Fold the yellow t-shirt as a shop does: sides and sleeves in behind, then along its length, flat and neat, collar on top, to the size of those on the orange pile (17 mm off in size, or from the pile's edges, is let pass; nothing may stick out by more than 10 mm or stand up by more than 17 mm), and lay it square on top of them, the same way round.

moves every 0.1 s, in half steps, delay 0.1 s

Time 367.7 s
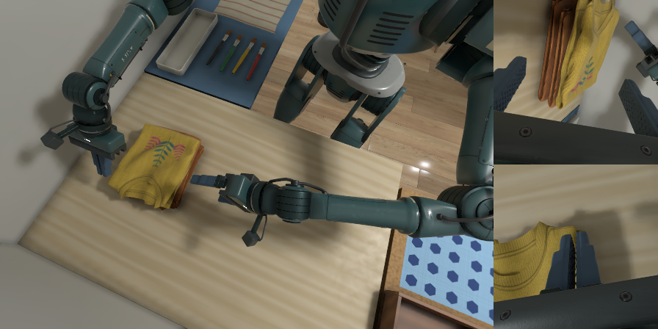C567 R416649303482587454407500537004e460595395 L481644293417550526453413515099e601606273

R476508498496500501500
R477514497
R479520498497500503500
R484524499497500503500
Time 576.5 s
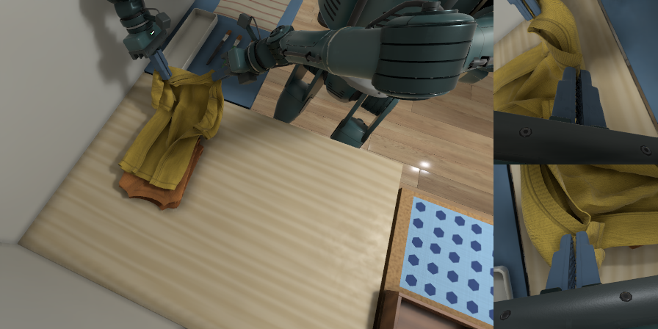C567 R449639370526592469474476407003e463594456 L483636369425565516564562546003e553556307

R504522504501530499500 L506528511480522497500e491516506
R506524506500530497500 L506530511482520496500e489512514
R506524506501530496500 L504530513483518497500e490518507
R504524504501530496500 L503530511486518500500e490522507
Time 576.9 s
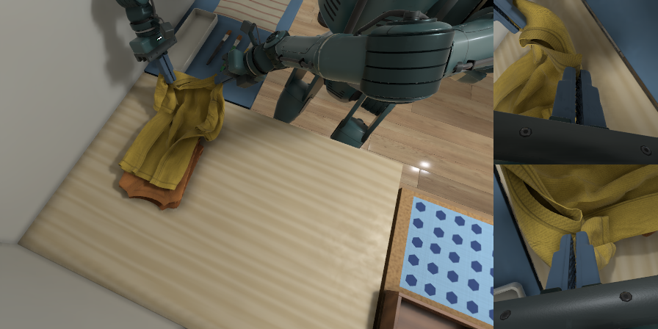C567 R451644371521591465454478414003e465591461 L484642372430569518571566526003e551559308

R504526504500528494500 L504532510487520499500e490514513
R504526504500528494500 L506532511487520499500
R504526504500528494500 L506530511486518500500
R504526504501528496500 L506532511484518499500
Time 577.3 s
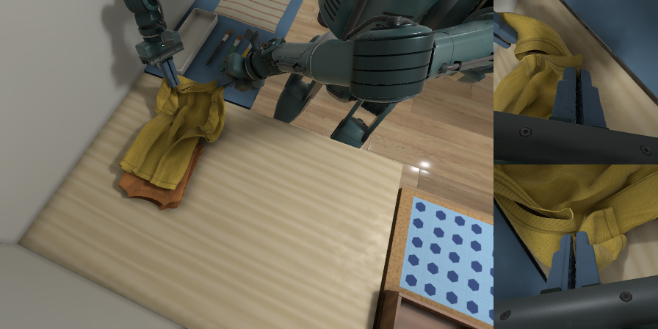C567 R451649372517591462436480426003e466590463 L484649374432571521573567510003e548563311

R503528506501530496500 L504534510484518499500e490518513
R504528504500530494500 L503532508486518500500e493530501
R503528503500528494500 L504532507487518501500e493522507
R503526503501528493500 L503532506487518501500e491514514
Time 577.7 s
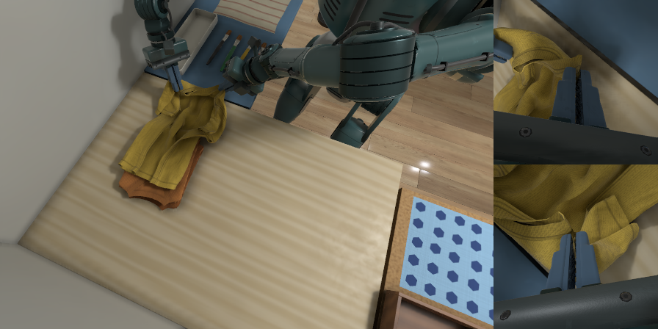C567 R452655373512591459421484441003e467588465 L485656376435573522574567493003e546566313

R501526504501528493500 L503534506489518500500e490514518
R501526501501526493500 L503532506489516500500e493512513
R501522501500522494500 L504528504490514501500e494518508
R501518501500518494500 L503522503493510501500e497522500
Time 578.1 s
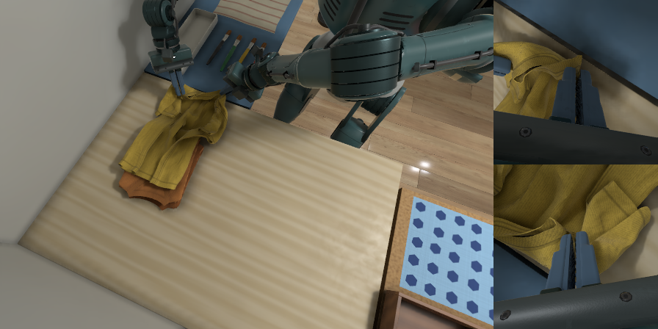C567 R452661373508590458410489458003e468589466 L486663378438575524571567478003e545569316

R501512501501514496500 L501514501496508501500
R500508500501508499500 L500508500497504500500
L500504500497502500500
hold
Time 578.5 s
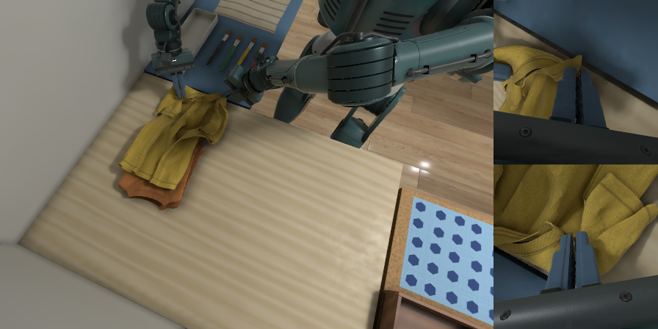C567 R453663374507591458407491465003e468590466 L486666378438575524570566473003e544573316

R500500500
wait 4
R499498504499502499500
R499496507
R499494513499502499500
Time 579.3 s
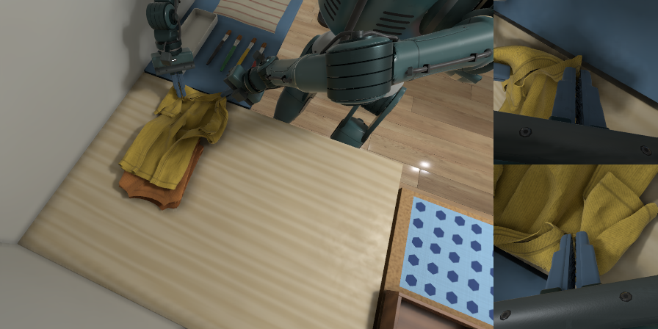C567 R452663374507590458407491465003e468589466 L486666378438575524570566472003e544572317

R499492516500504497500
R497494517
R497496517499504499500
R498498518500504497500
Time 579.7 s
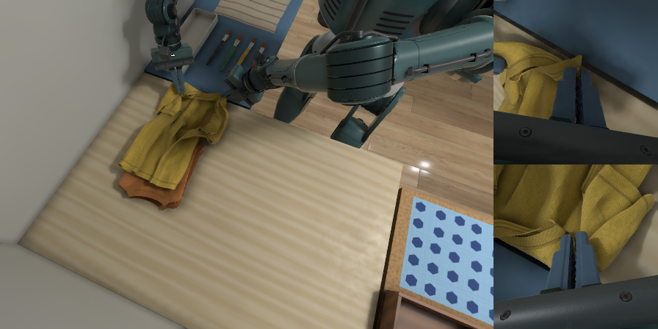C567 R452662377507590457406492468003e469586468 L486666378438575524570566472003e544572317

R501500518
R501502518503504497500
R501502518503504497500
R501504518503504497500
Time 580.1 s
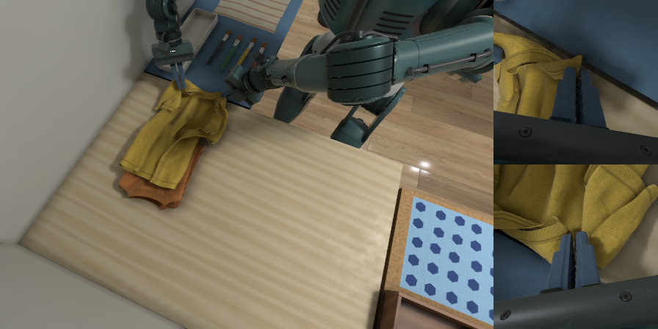C567 R452662381508590457405494470003e470582469 L486666378438575524570566472003e544572317

R501504518503504497500
R503506517503504497500
R503506514503504497500
R501504510
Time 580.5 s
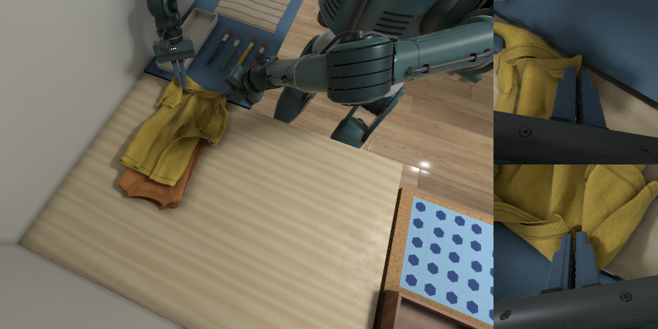C567 R453663385509591459404497472003e471579471 L486666378438575524569566472003e544572317

R501502507501502499500
hold
hold
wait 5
R499500499501500501510
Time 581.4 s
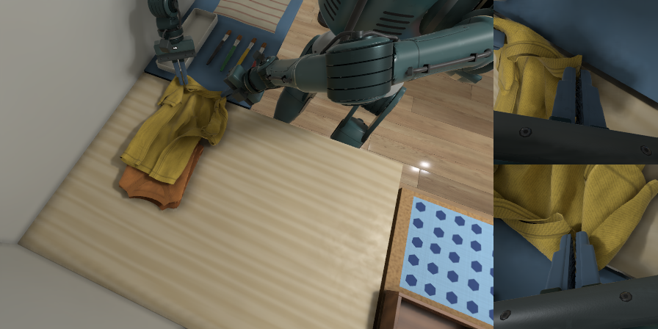C567 R453663386509591459404498473003e471579471 L486666378438575524570566472003e544572317

R497498497501500501518
hold
R500496500500498500511
R501490501
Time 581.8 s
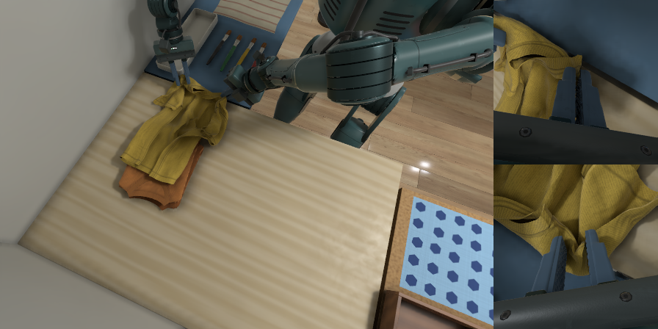C567 R453663386508591460404497473025e471579471 L486666378438575524570566472003e544572317

R500482503500500500500
R497474506
R496466507500502500504
R494456506501504499500
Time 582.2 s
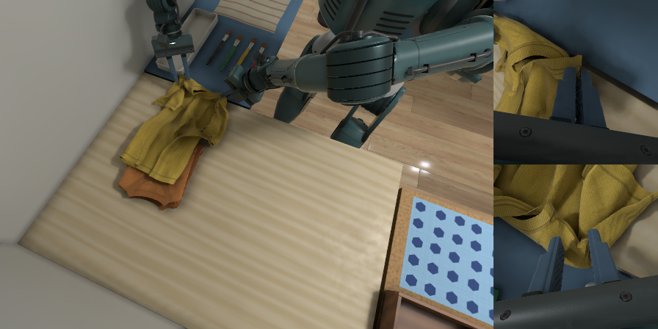C567 R452659386508591460404497473030e472576472 L486666378438575524570566472003e544572317

R494448503500506497500
R494442494500512494500
R493440484501516493504
R490438470504520493500
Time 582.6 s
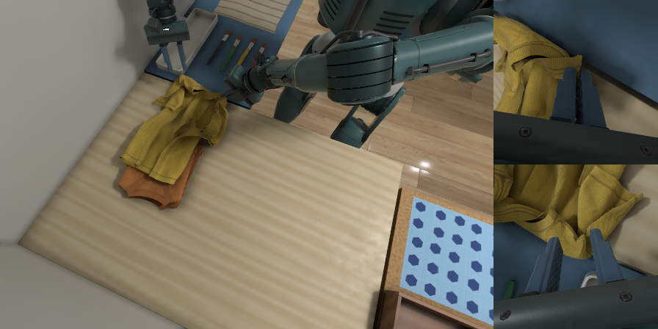C567 R451647386508591460402500480034e474571473 L486666378438575524570566472003e544572317

R490436459504524493500
R488438445503528492500
R485442436503530492500
R483448429504530493500
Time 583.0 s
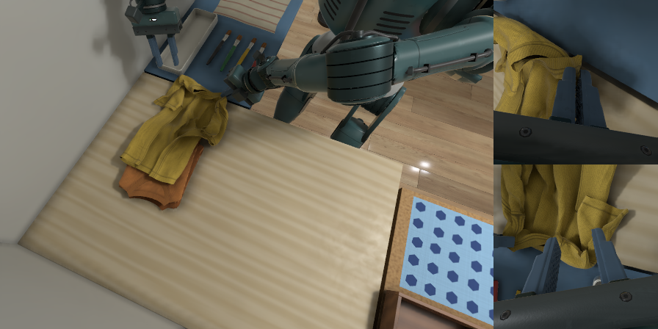C567 R449634377506592461400506498034e471578470 L486666378438575524570566472003e544572317

R483454429504530493500
R486462432503530492500
R489472438503530492500
R489482449501528493500e479520442
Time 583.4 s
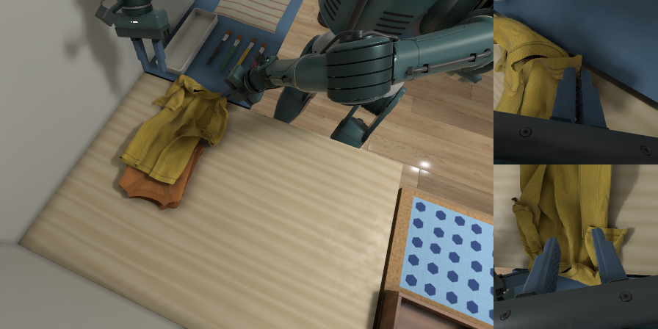C567 R446625364504592462402511517034e462594455 L486666378438575524570566472003e544572317

R489488463501524493500
R490494479500516494500
R494500489499510496500
R499502496
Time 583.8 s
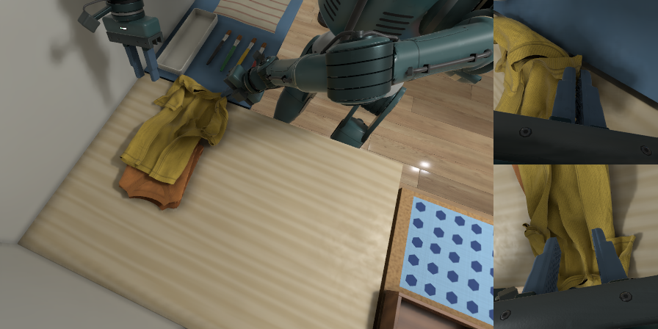C567 R444622355503593463408517535034e459598444 L486666378438575524570566472003e544572317

R499500499500502500500
R500500500
hold
hold
L500504500501500501500
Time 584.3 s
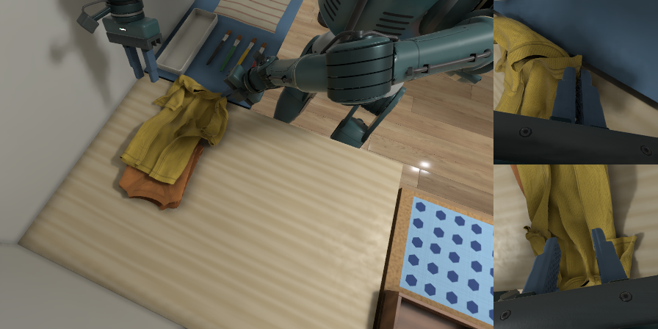C567 R444622355502593462408517536034e459598444 L486666378438575524570566472003e544572317

L500506500501500501510
L500506500
L500506500500500500515
L501502499
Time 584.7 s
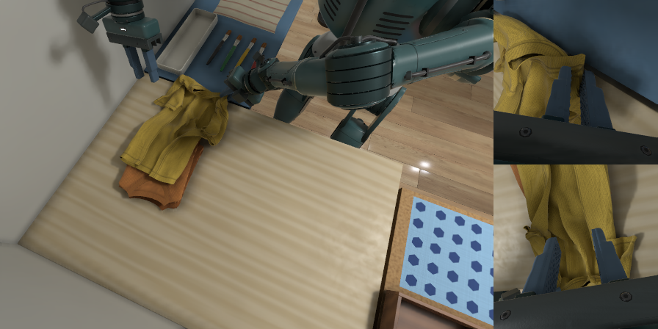C567 R444622355502593462408517536034e459598444 L486667378438574524569567473013e544574316

L504498499500500500504
L510496496
L516494496
L521488493
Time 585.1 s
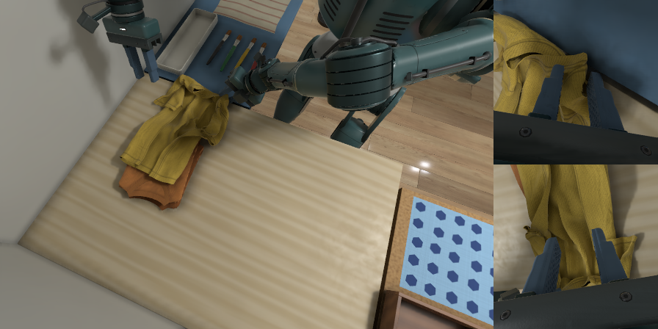C567 R444622355502593462408517536034e459598444 L487667378438574524569567473026e545574315

L524482490
L528474486504498501500
L530468485506496503503
L520478489504496501500
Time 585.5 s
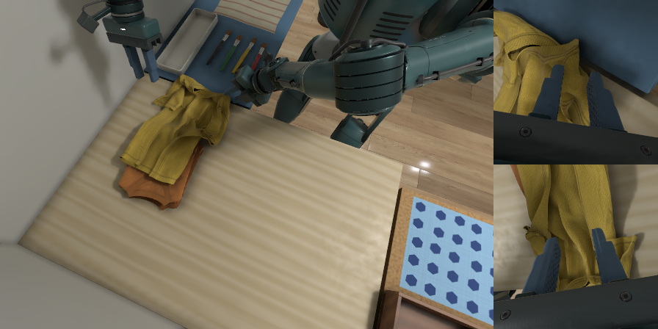C567 R444622355502593462408517536034e459598444 L492663376437574525569567474026e547571311

L508494497
L501500501
hold
hold
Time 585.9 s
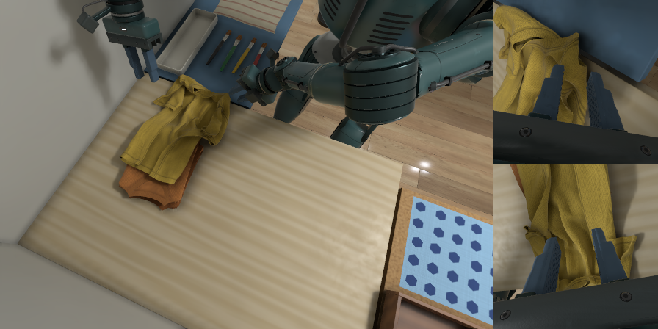C567 R444622355502593462408517536034e459598444 L495660374436573525569568476027e549570307

hold
hold
R499500499500498500500 L503492492504494499500
R497498497500498500503 L507484482511488497500
R499498496500496503500 L511472472518482496500
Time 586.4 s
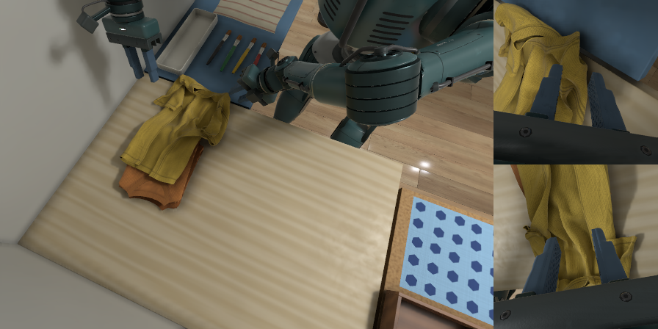C567 R443622355503593462408517535034e459598444 L495659373436573525570568480029e549570307

R497498494500494503504 L516466465523478494500
R499496493500494503500 L514462463525474494500
R499496493500494503500 L513466462525474494500
R499498493500494503500 L509472463524474493500
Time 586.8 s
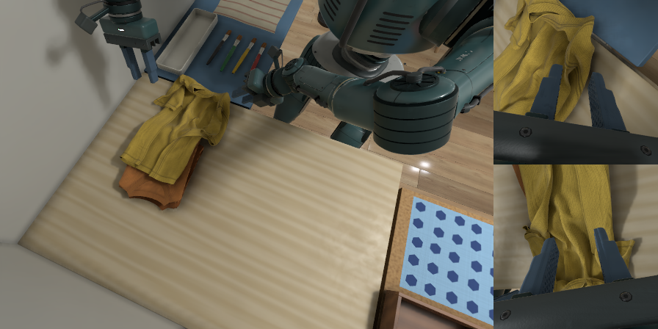C567 R443622353502593462406515532038e458598442 L498652366435571526574567504029e556569296

R499498493500494503504 L506478466524474493500
R499496493499490504500 L503482469525476494500
R499494493497486506504 L502486467525476494500
R499494490497484506500 L499488467524474493500
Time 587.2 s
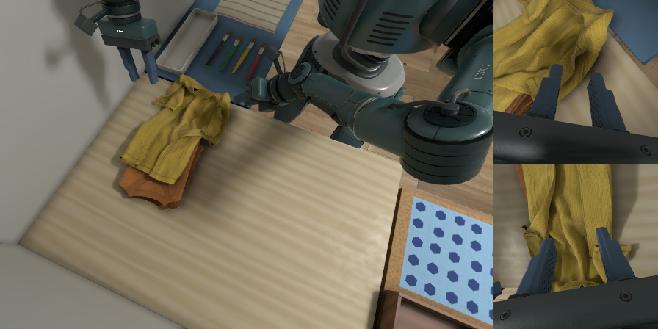C567 R443621352502592462404513525046e458598441 L499647358433569527574560529029e565570287

R500494489499482507504 L499490467524474493500
R501494490499482507500 L496490467525476492500
R503492489500482506504 L496490467527476493500
R503490489500482506500 L493490467525476494500
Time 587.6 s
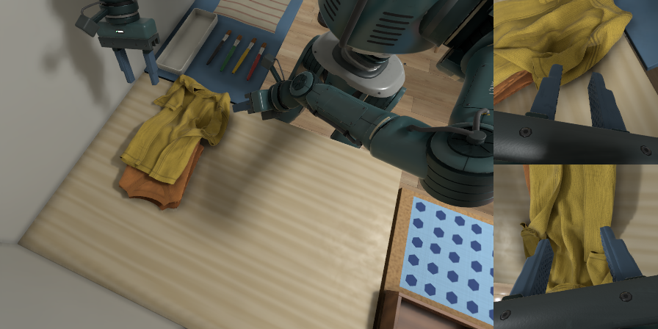C567 R443620350503592461401508513054e458598439 L499645351432568527570548553029e572573281

R503492486499484507503 L493492467524476493500
R503492486499484507500 L493492467524474493500
R504492487497482506504 L492494469524474493500
R504492487497482506500 L490494467524476493500
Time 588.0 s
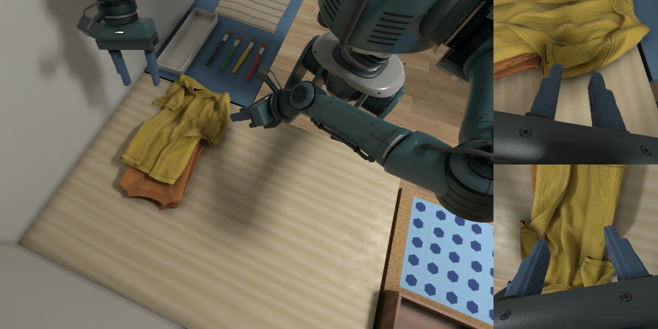C567 R444618347503592461400504500061e457598436 L497643345430566527560533573029e579577277

R504492487499482507504 L487494467525476494500
R506492486499482507500 L487494470527476493500
R506492486499482507504 L490498470525474492500
R504492487499484507500 L487498470524474493500
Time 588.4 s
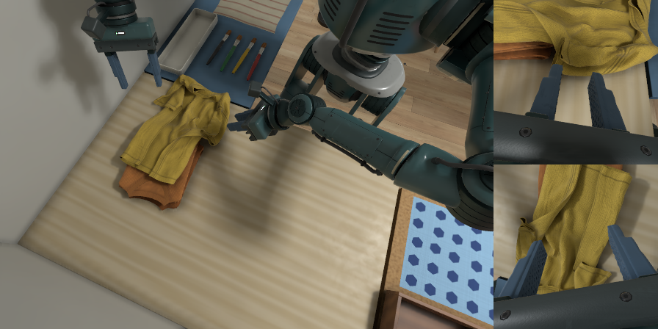C567 R445616344504591460401499486069e456598433 L495642338429565527547515587029e584580274

R504494487499484507500 L487498470524476493500
R504494487497480506500 L486498472527476493500
R504494487496478504505 L486500472527476493500
R504494487494476503500 L486502472527478493500
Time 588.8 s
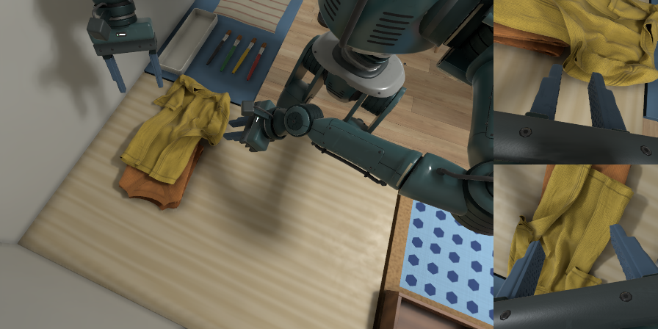C567 R446615341505591459404494473074e456598430 L492641331428564526530495595029e587582273

R506494486494476503503 L486502472527478493500
R506494486494476503500 L485502470527476493500
R507496487494476503500 L486504472527476493500
R506496489496476504500 L485504470527478493500
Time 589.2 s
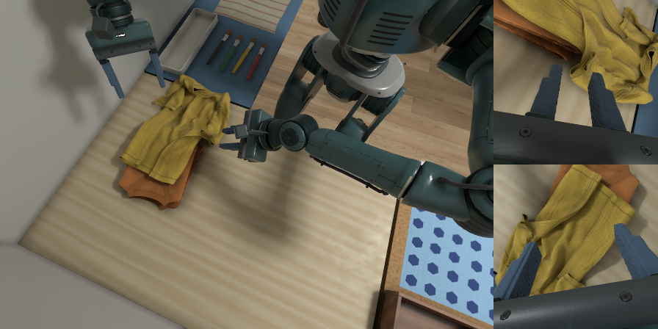C567 R447613338511589457410490457077e456598428 L489642325427563526513475596029e590585272

R506496489496476504505 L483504472527478493500
R507496487494476503500 L483504472527478493500
R507496487494476503500 L483506472527478493500
R506496489494476503500 L482504470525476494500
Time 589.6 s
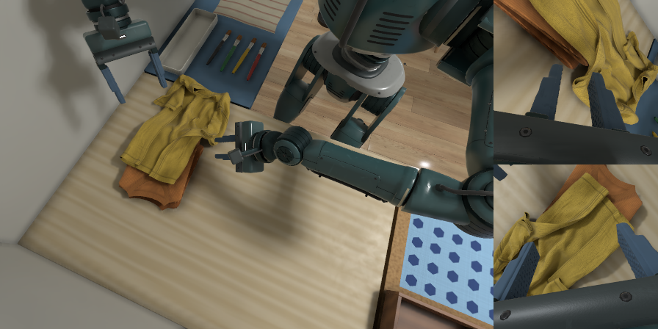C567 R448613336517588456420486442082e456599425 L485643319426561527496456589029e591588272

R507496487496476504505 L480506472525476494500
R507496487496476504500 L482508473527478493500
R506496489493476504500 L480506474527478493500
R506496489494478503500 L479506473527478493500
